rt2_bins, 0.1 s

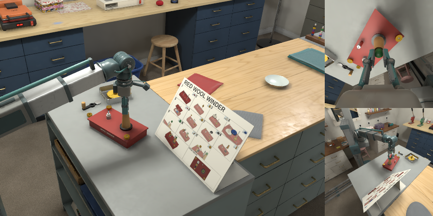R 312 -653 150, 0 0 -100, -98 22 0, 21. Base. Camera -911 -515 986, 80 -20 -56, -22 -98 4

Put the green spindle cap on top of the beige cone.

0 128 128 127 128 128 128 227 128 128 128
